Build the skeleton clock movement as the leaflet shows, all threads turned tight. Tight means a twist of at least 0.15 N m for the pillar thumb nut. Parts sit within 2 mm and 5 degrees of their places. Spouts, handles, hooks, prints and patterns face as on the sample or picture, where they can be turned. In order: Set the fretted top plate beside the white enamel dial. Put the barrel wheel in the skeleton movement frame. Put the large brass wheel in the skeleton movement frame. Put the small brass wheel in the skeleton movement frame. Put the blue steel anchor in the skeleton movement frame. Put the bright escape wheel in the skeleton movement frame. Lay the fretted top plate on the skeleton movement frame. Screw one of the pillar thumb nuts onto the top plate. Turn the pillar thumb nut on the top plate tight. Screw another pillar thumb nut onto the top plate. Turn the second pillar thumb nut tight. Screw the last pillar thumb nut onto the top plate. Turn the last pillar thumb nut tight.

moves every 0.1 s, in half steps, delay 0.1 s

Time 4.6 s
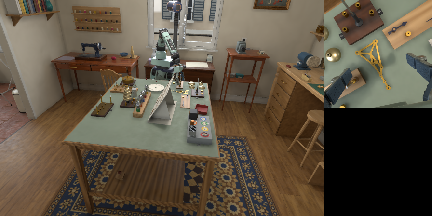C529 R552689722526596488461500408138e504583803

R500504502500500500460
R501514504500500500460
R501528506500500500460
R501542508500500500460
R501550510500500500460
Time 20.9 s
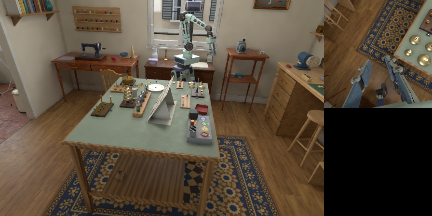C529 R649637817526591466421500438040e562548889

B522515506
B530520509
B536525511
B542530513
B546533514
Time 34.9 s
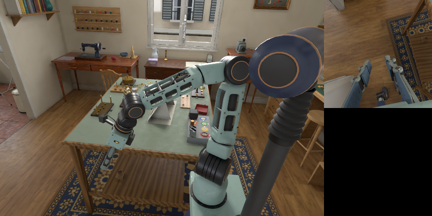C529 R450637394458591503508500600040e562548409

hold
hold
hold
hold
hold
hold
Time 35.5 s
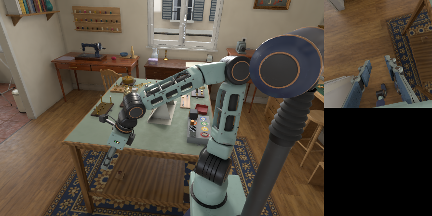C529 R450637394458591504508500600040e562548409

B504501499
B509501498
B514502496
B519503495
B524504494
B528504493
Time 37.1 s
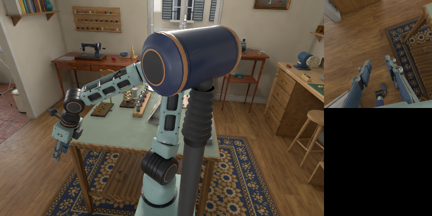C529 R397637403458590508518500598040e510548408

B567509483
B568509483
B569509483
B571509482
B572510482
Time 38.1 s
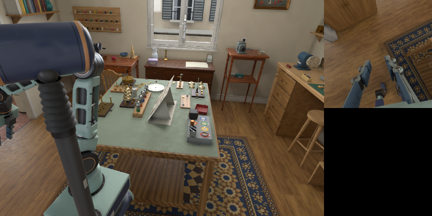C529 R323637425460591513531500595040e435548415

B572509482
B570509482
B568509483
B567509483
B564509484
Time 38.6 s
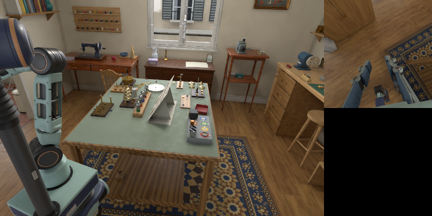C529 R287637440461590516537500593040e398548422

B562509484
B558508485
B555507486
B551507487
B548507488
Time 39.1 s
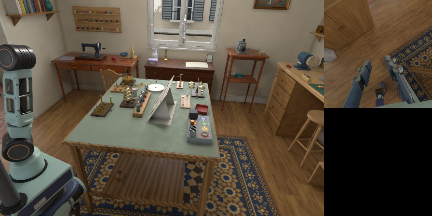C529 R257637455462591518543500590040e367548430

B544506489
B540506490
B536505491
B532504492
B527504493
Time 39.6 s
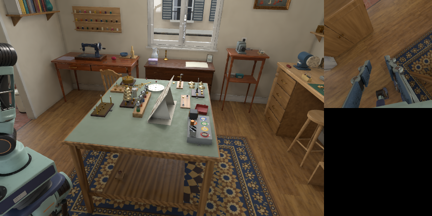C529 R235637467463591520547500588040e342548438

B521503495
B517503496
B512502497
B507501498
B503500499
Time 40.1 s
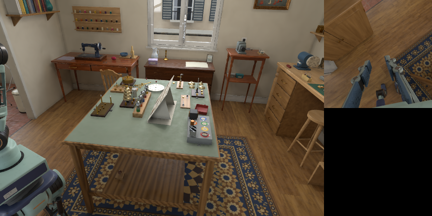C529 R227637472463591521548500588040e335548440

B504501495
B510502487
B518503479
B526503471
B533504462
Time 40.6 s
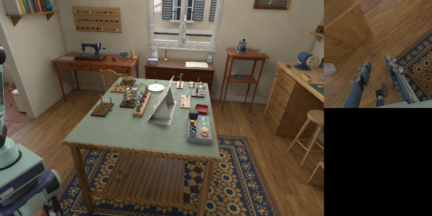C529 R225637477463590522551500586040e332548442

B538505455
B544505448
B549505442
B554506436
B558506431
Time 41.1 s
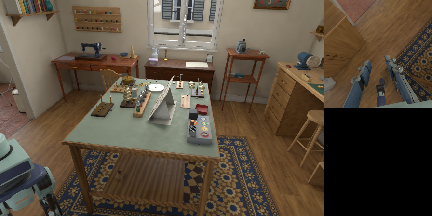C529 R217637503468590528566500575040e316548449

B561506428
B564506424
B567506421
B569506419
B568506420
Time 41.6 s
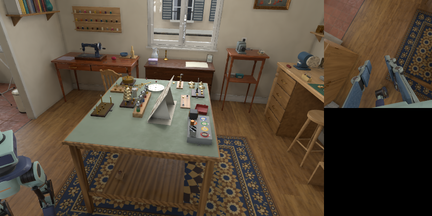C529 R214637545477590536584500554040e294548466

B569506418
B569506418
B567505422
B565505424
B562506426
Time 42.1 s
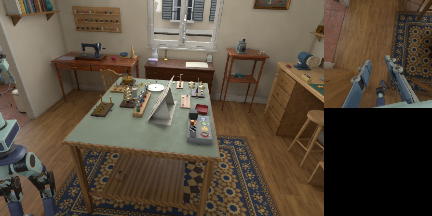C529 R224637591489591541597500526040e276548491

B558506430
B553506437
B548505443
B543505449
B537504456
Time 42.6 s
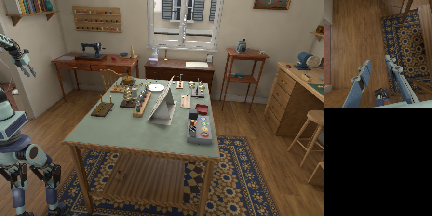C529 R243637624500591542600500501040e268548514

B532504462
B525503470
B518503479
B510502487
B504501495
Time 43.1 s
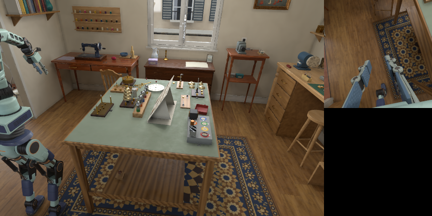C529 R257637640505591542599500487040e267548527

B505501497
B513503493
B523504487
B533506482
B541507478
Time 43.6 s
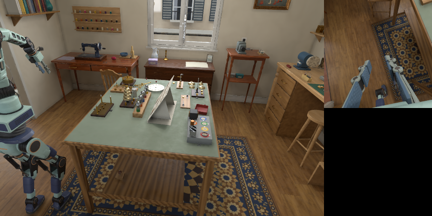C529 R259637645507590542599500484040e266548532

B547508474
B554509470
B558510468
B563511465
B566511464
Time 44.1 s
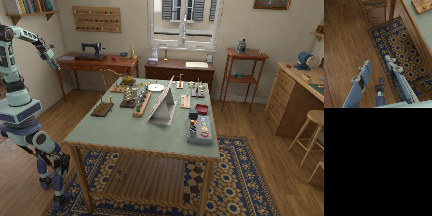C529 R271637670511590541597500474040e266548557

B567511463
B568511462
B567511463
B565511464
B561510466
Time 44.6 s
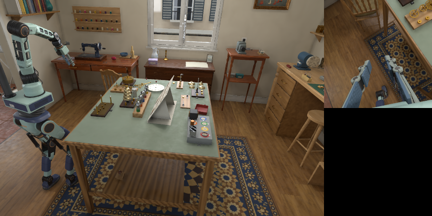C529 R290637702517591539592500461040e270548591

B556509468
B552509471
B546508475
B538507479
B529505483
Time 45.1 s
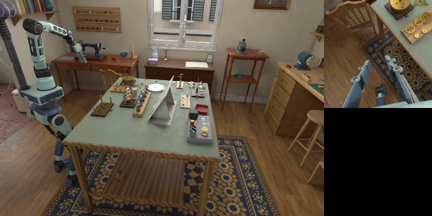C529 R310637726521591537587500450040e277548618

B521504488
B512502494
B504501497
B501503494
B503507486
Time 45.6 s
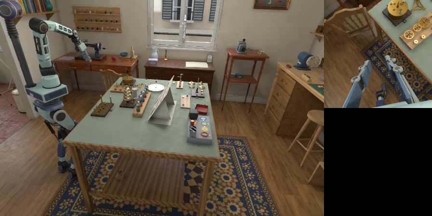C529 R317637733522591536585500447040e280548627

B507511476
B511514467
B513517460
B515520452
B517523445
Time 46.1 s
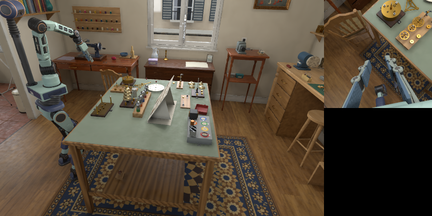C529 R323637733526590534579500439040e276548631

B519525440
B520527435
B522529429
B523531425
B525533421
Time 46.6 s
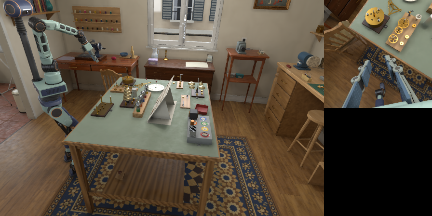C529 R338637732533590527563500422040e268548644

B526534419
B525533420
B526533418
B526533418
B525532421
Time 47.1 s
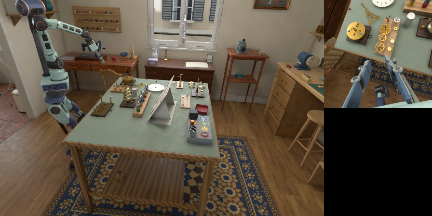C529 R356637726540590515536500407040e263548663

B523532424
B522530428
B521529431
B520526436
B518524442
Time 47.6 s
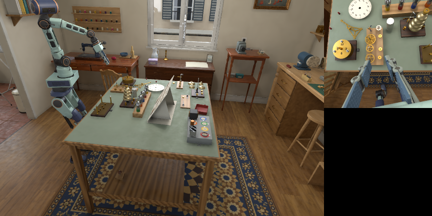C529 R371637715542591504508500400040e263548681

B516521449
B513518457
B510515465
B508512472
B506508481
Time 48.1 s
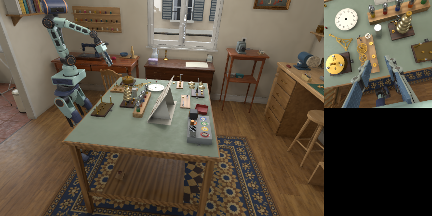C529 R379637705542591495489500401040e267548694

B503505489
hold
hold
hold
hold
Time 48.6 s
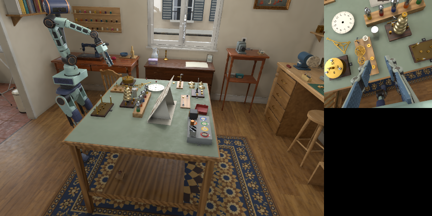C529 R380637704542591494486500401040e267548695

R507498507500500500486
R516500514
R534524526
R547550534500500502500
R554568543
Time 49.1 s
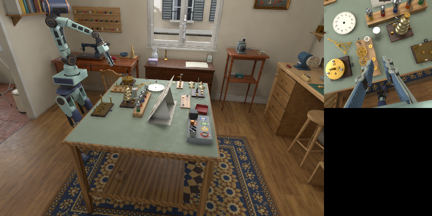C529 R383639707542591494486500401026e272546700

R554572545500500502500
R556574543
R558576541
R558580539500500500500
R554580539
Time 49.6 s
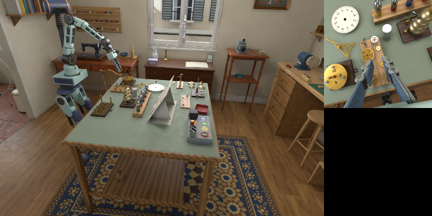C529 R399659719540592494486500401026e297547734

R552582542502500502500
R550584542
R543584537
R534578528
R520558517
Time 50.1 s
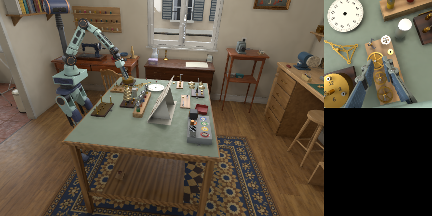C529 R412681729538592494485500401026e320560746

R507536509502500500500
R501516504
hold
hold
hold
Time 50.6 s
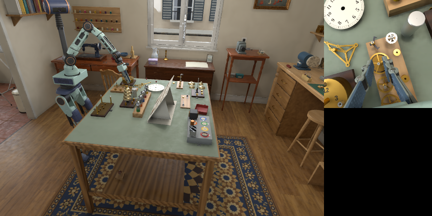C529 R415690732538592494485500401026e327564747

R500502500
R498506502
R498508502
R498510502
R500512500
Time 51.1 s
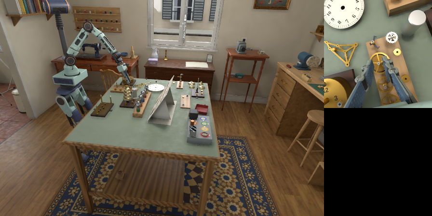C529 R415691732538592495485500401026e327564747

R500512500
R500510500
R500510500
R500510500
R500510500
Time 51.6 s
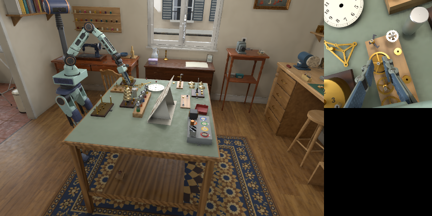C529 R415694732538592495485500401026e329566747

R500510500
R500510500
R500510500
R500510500
R500512500
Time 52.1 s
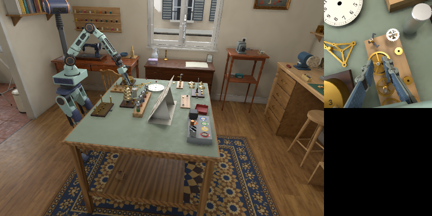C529 R415697732538592495485500401026e331567746

R500510500
R500508500
hold
hold
hold
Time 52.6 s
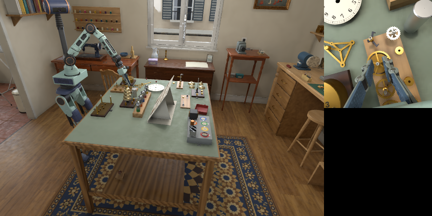C529 R415699732538592495485500401026e332568746

R500500500498500500474
hold
R500500500500500500500
hold
hold
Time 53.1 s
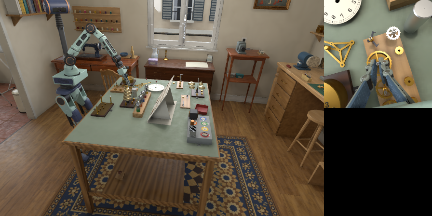C529 R415699732538592494485500401007e332568746

hold
R500492500
R500482500
R500466500
R500448500
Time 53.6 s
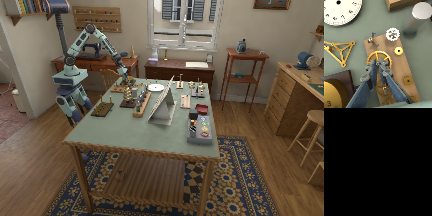C529 R415697732538592494485500401007e331567746

R497426496
R494410489
R486412470500502500500e446466491
R474430441500506500500
R465454418500510500500
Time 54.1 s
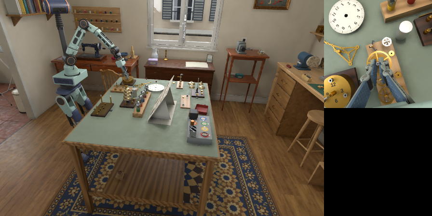C529 R413676727538592494484500401007e319559746

R459474404500512500500
R459484402500510500500
R459488404500510500500
R457488401498510500500
R457490403498510500500
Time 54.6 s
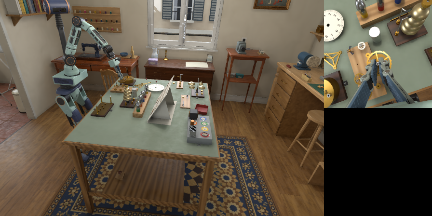C529 R402670701538592491475501403007e311552734

R457492403500510502500
R457494403500510502500e494494469
R457496403500510500500e496496472
R457496403498510500500
R457498399498510500500
